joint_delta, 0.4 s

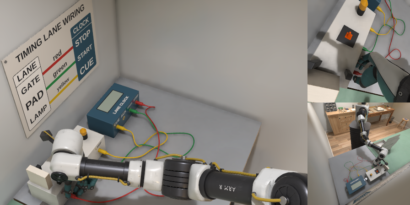R joints 30 46 59 34 -99 124, 415 -624 48, 42 28 -87, -72 -48 -50, 26, tips 14 25 124, 24 67 125, 6 67 125, -10 41 63, -22 39 58. Torso joints 361. Base. Camera 404 92 1052, -24 -69 -68, -95 32 1

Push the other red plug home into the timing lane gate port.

R493501509505498510497t501504499i500499500m500498500r500500502l500500501 B500500500
